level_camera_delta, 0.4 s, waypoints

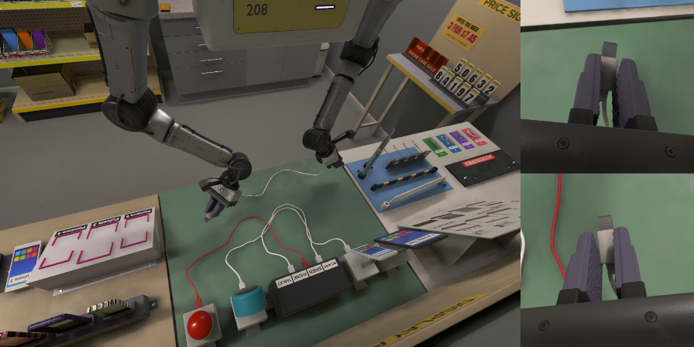R -96 700 349, -45 70 -56, -78 0 63, 14. L 364 701 583, 70 71 6, 9 0 -100, 14. Base. Camera 788, 7 81 59, 100 -8 0

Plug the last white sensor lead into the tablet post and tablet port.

R588500436500447500486 L532500413500554500486 B500500500
